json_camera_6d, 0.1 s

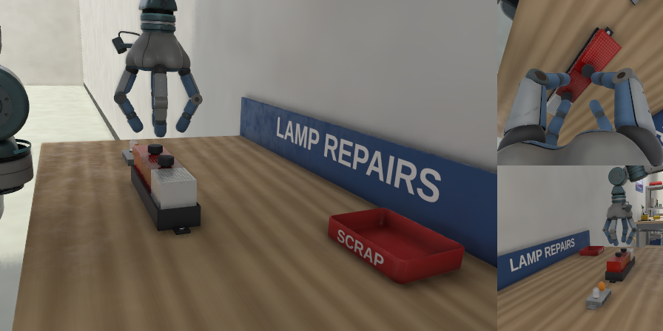R -164 -78 764, -5 96 26, 97 -2 26, 58, tips 0 -37 158, 40 0 158, 0 40 158, -40 0 158. Base. Camera 1130, 5 -96 -27
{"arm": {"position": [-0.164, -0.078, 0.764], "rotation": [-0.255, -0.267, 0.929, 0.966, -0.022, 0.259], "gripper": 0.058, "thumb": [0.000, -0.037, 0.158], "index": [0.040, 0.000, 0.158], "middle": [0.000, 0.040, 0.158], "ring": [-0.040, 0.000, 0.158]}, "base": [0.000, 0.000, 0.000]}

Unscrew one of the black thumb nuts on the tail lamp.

{"arm": {"position": [-0.169, -0.075, 0.773], "rotation": [0.155, -0.253, 0.955, 0.987, 0.088, -0.137], "gripper": 0.046, "thumb": [0.000, -0.029, 0.155], "index": [0.027, 0.000, 0.154], "middle": [0.000, 0.027, 0.154], "ring": [-0.027, 0.000, 0.154]}, "base": [0.000, 0.000, 0.000]}
